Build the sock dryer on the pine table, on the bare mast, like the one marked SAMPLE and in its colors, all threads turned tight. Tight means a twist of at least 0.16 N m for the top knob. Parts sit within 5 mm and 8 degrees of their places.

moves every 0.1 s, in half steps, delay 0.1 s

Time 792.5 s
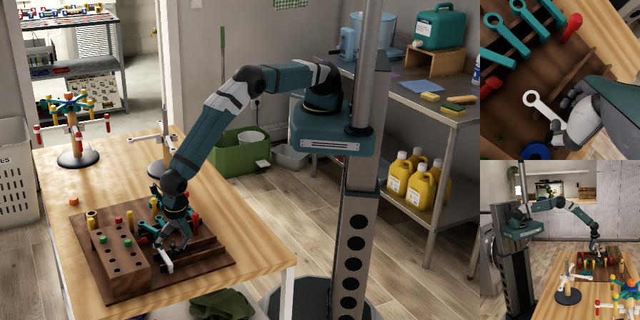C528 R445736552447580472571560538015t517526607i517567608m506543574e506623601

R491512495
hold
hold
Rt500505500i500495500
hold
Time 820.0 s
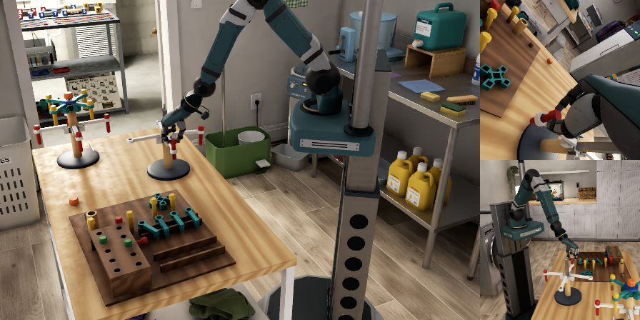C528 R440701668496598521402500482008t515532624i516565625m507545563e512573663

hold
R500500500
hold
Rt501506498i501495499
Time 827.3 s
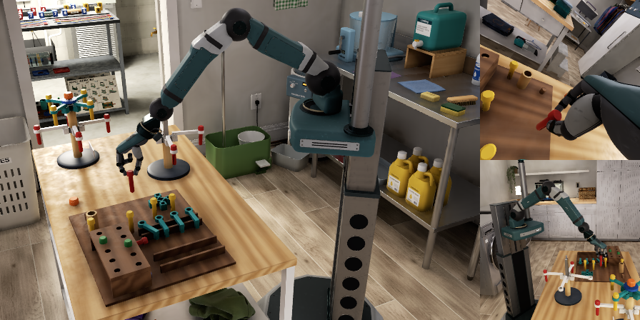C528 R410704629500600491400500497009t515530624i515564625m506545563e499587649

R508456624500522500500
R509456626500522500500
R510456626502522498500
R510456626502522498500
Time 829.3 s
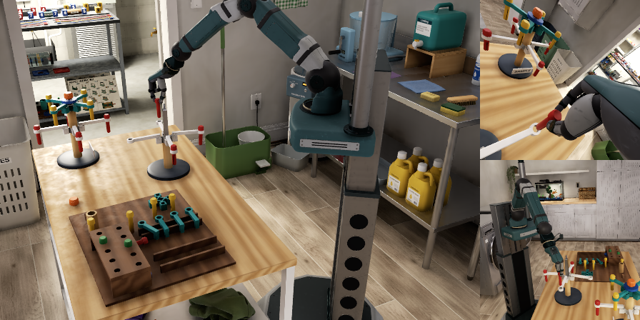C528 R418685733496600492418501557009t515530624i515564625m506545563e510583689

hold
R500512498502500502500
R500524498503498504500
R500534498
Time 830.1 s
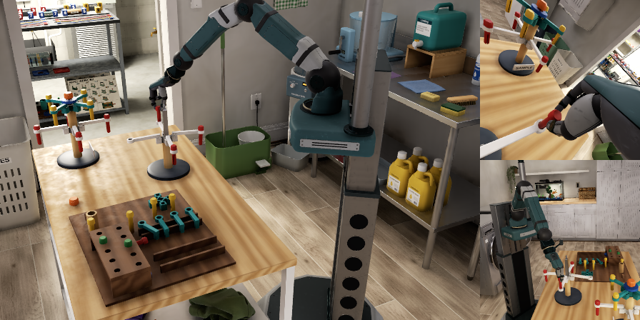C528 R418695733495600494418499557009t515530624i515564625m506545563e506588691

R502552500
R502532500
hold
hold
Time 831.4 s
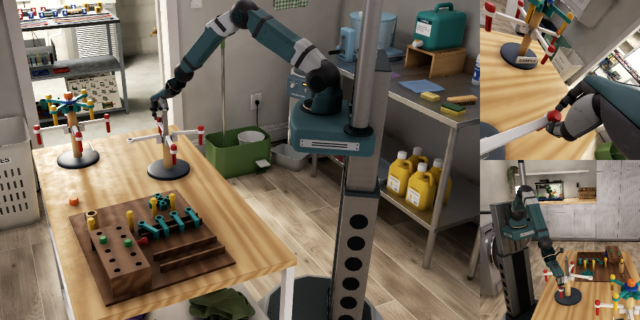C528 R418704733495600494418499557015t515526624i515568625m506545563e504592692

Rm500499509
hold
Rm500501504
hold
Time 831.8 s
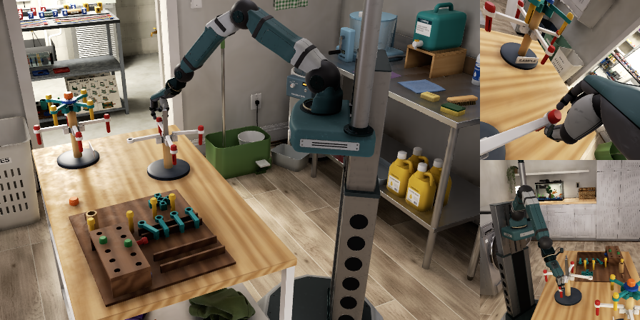C528 R418704733495600494418499557021t515522624i515572625m506543572e504592692

Rm500500502
hold
hold
hold
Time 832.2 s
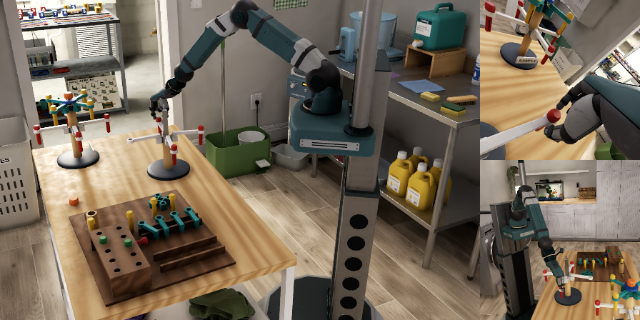C528 R418704733495600494418499557021t515522624i515572625m506543574e504592692

hold
hold
hold
hold
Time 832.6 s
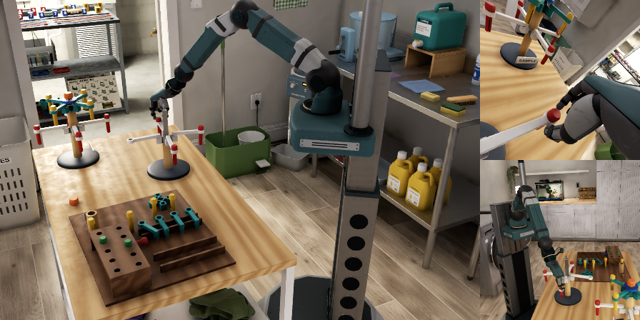C528 R418704733495600494418499557021t515522624i515572625m506543574e504592692

hold
hold
R500474498t500488500i500512500
R496452488502496498500t500487500i500513500
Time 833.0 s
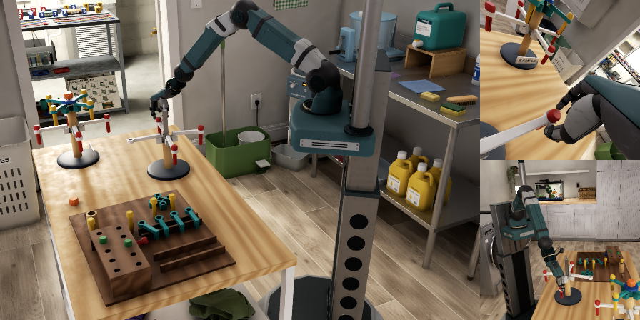C528 R418704733495600494418499557022t515521624i515573625m506543574e504591692

R481458446507478493500t500489500
R466480402512460488500
R456498378514452486500
R456504369514448484500
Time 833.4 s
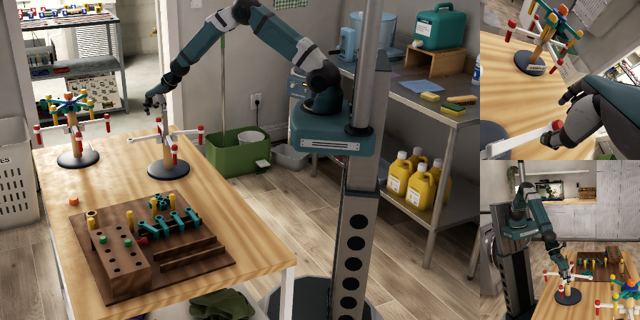C528 R414697720501600499408501540040t515509624i515585625m506543574e503588684

R460506367516446485500
R460506367516446487500
R466506364516446487500
R471506361516446487500
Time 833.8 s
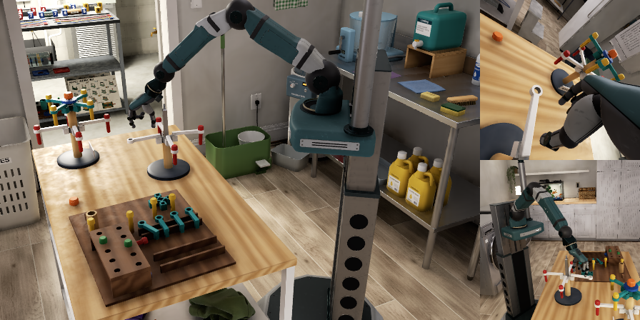C528 R406698694509599513400509503041t515508624i515585625m506543574e498590672

R477506360514446490500
R483506361514446490500
R491506360515446491500
R497506359515446491500
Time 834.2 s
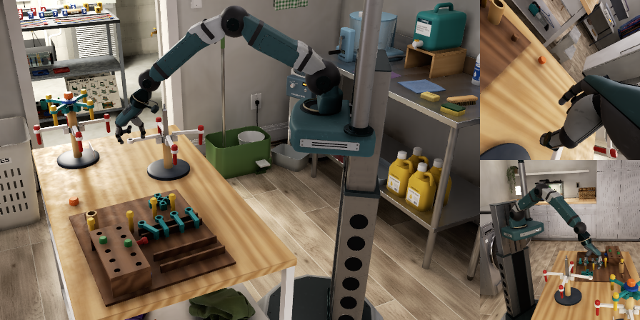C528 R401699666509595529408519466041t515508624i515585625m506543574e495593659

R503508360515446491500
R508506361515444493500
R514506362515444493500
R520506363515444493500
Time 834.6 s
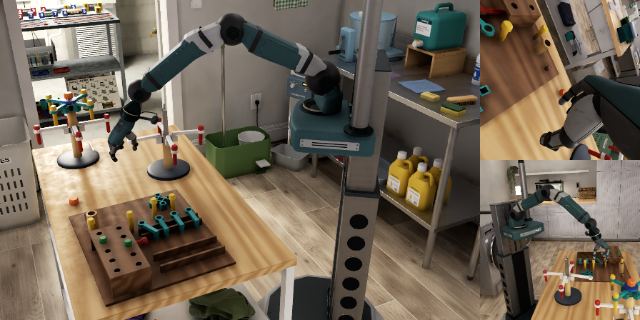C528 R402700638500591542430530435041t515508624i515585625m506543574e494596646

R527506366515446493500
R531506367513446496500
R539508368513444496500
R543506369513444496500
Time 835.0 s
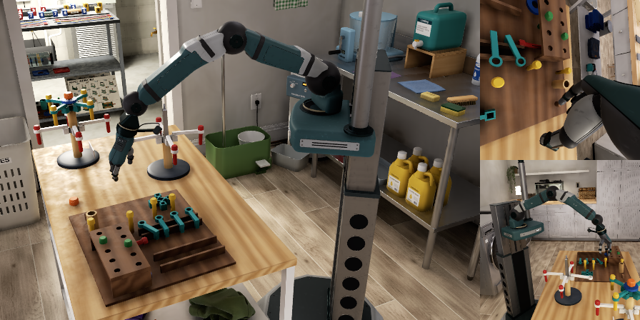C528 R406701611485586549462540417041t515508624i515585625m506543574e495600632

R548508373513444496500
R553514376514444498500
R554532384514446498500
R552556398512448498500
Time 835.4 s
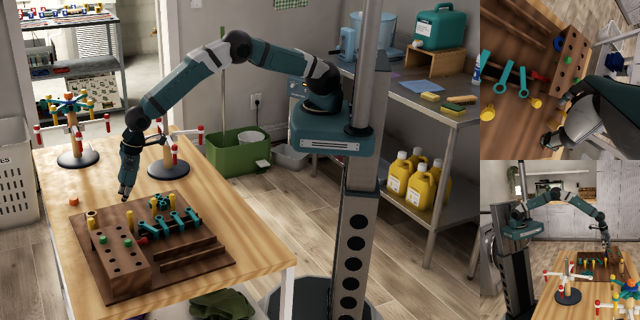C528 R416704584467582547499550413041t515508624i515585625m506543574e499604619

R538588435510460498500
R524608474506476499500
R512596502504490499500
R504568513
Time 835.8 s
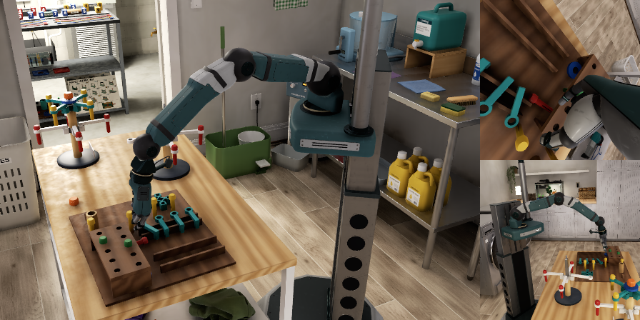C528 R422722573457579543520555419041t515508624i515585625m506543574e498617613

R502534512
R501512506
hold
hold
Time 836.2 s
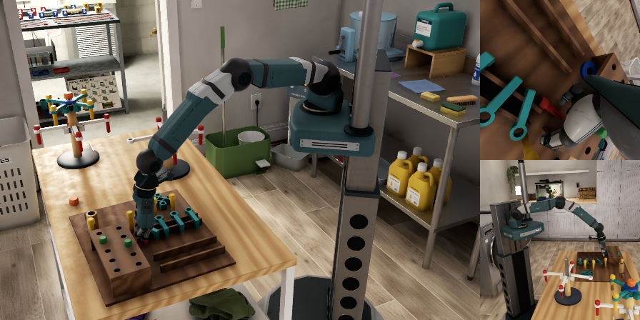C528 R423729575457579543521555419041t515508624i515585625m506543574e497620613

R498502514500504500500
R497504531500506500500
R502504536500506500500
R507504533500504500500
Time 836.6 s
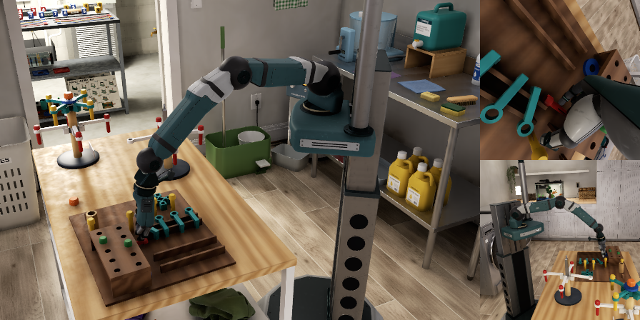C528 R423729580458579544518555419041t515508624i515585625m506543574e497618615

R519504527
R526500522
R527498516
R520500511
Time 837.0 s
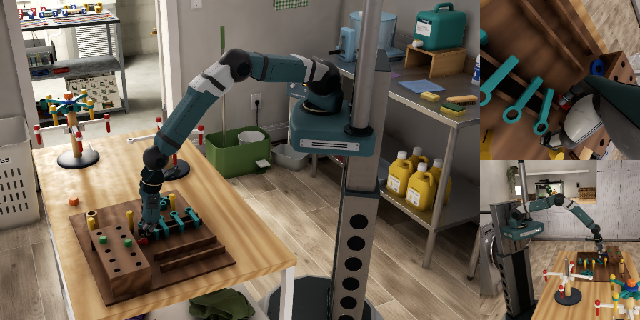C528 R427730585458579545517555418041t515508624i515585625m506543574e497612616

R513504506
R507506503
R502508502
R500510502
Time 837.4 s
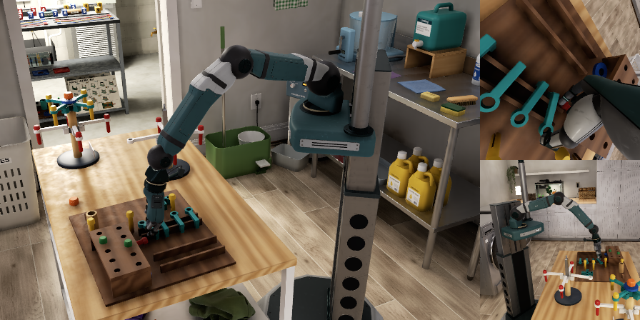C528 R429731585458579545517555419041t515508624i515585625m506543574e498612616

R500510500
R500510500
R500512500
R500512500
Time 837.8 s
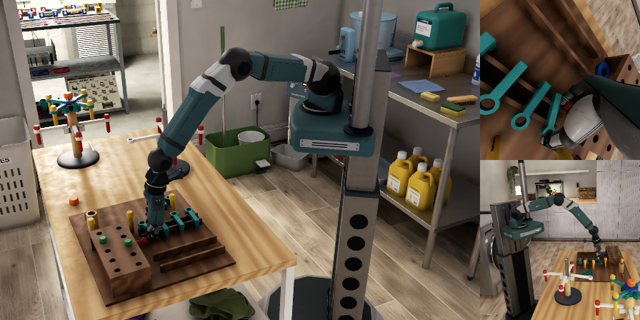C528 R429733585458579545517555419041t515508624i515585625m506543574e497613616

R500510500
R498506498
R491504495
R485502492
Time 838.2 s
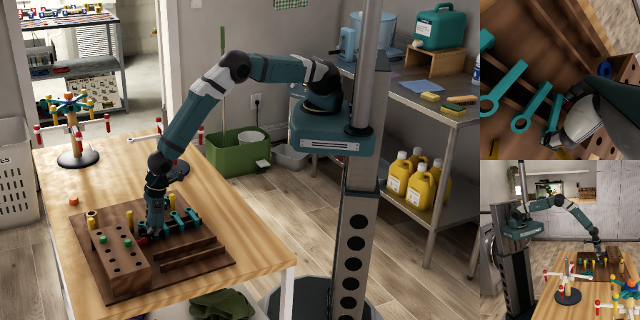C528 R428735585458579545517555419041t515508624i515585625m506543574e497615616

R480500491
R478498489
R478498487
R480500489
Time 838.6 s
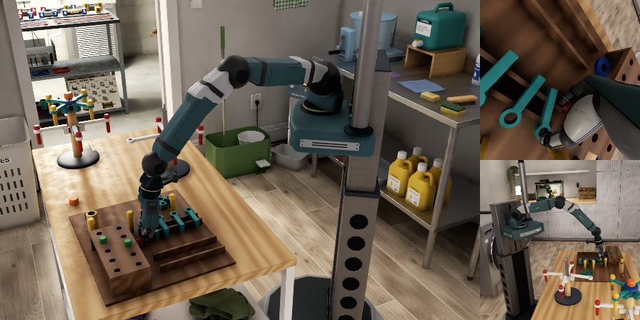C528 R424735583459579545517555419041t515508624i515585625m506543574e496620616

R487494492
R495488497
R500484500
R500486502
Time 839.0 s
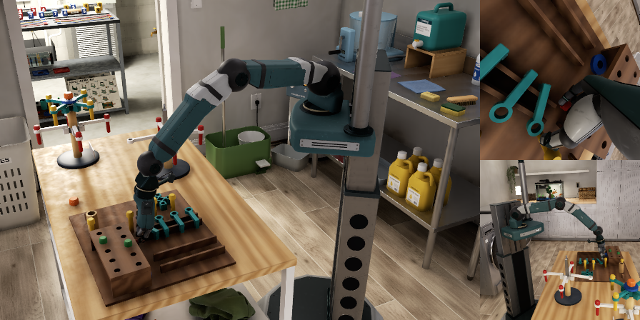C528 R422733582458579545517555419041t515508624i515585625m506543574e496620615

R500486502
R500484498
R500484490
R503488481500498500500
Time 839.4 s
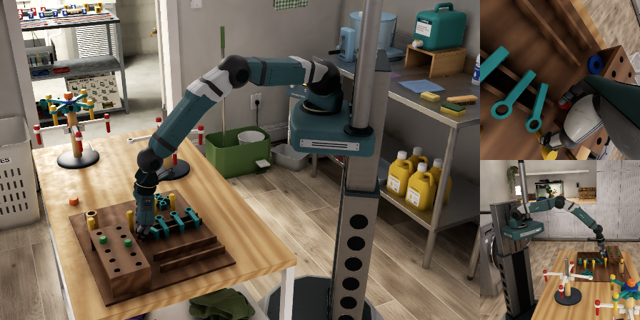C528 R422730581458579545518555419041t515508624i515585625m506543574e496618615

R504492473500496500500
R505494469500494500500
R505496479
R500498490
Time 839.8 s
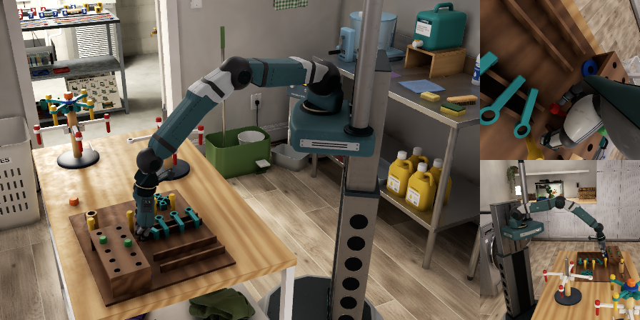C528 R423728576457579544520555419041t515508624i515585625m506543574e497619613

hold
hold
R503484483500498500500
R507464470500494500500
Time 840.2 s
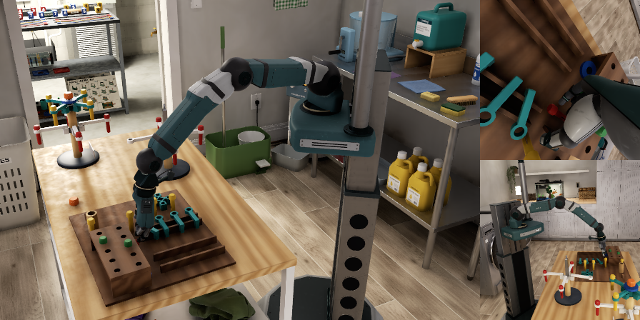C528 R423728574457579543521555419041t515508624i515585625m506543574e498619613

R520438472500494500500
R532420487500494500500
R546404509
R553402526
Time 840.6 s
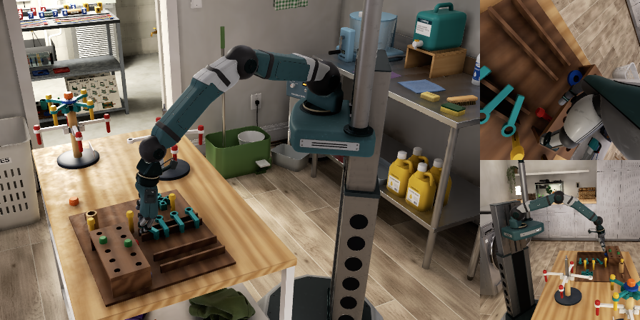C528 R429712571455579541524555420041t515508624i515585625m506543574e503604613

R547418529
R534442523
R518470513
hold
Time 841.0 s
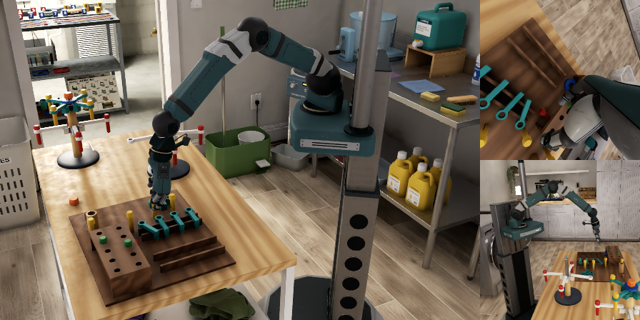C528 R437699575455579541524555420041t515508624i515585625m506543574e510590617

hold
R498500500
hold
B498500497
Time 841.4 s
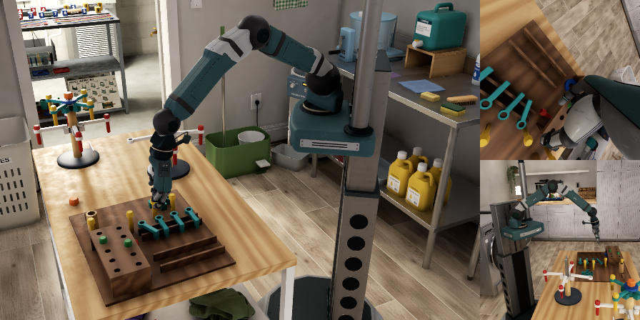C528 R437699576455579541524555420041t515508624i515585625m506543574e509590617

B496500491
B492500484
B489500477
R500498502 B485500471
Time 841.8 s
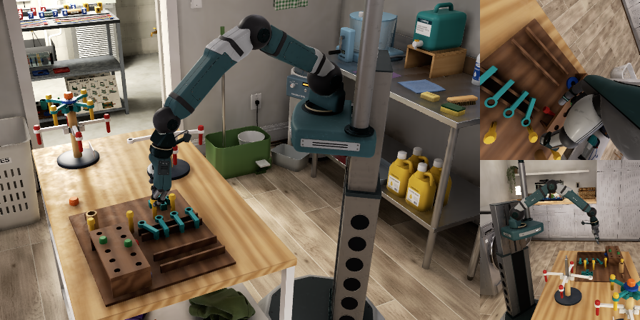C528 R436699581457579543521555419041t515508624i515585625m506543574e511590619

B482501465
R500500502 B479501459
R500500502 B477501453
R501500502 B474501448
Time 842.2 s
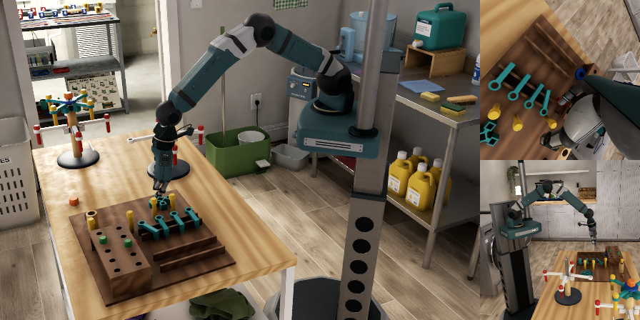C528 R437699597462579548511555417041t515508624i515585625m506543574e515590626

B471502442
B468502437
R501498502 B466502434
B464502431
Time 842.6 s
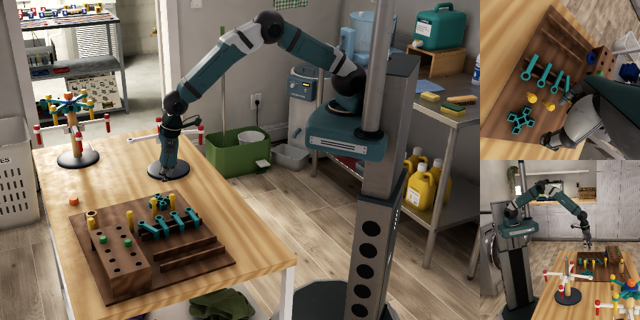C528 R441699621471579554496555417041t515508624i515585625m506543574e524590636

B463503426
B461503422
B459503420
R500500500 B458503418
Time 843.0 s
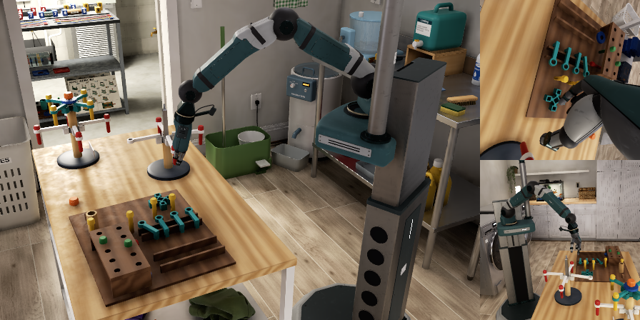C528 R453699650484579559477555420041t515508624i515585625m506543574e537590645

B457504415
B456504413
B456504414
B456504413
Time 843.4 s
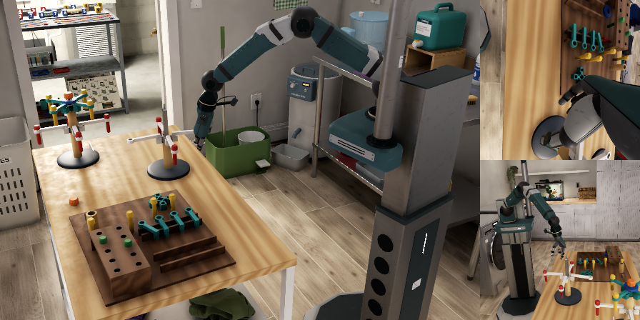C528 R474699677500579561458555428041t515508624i515585625m506543574e553590652

B456504413
B456504414
R502500501 B456504415
B457504416
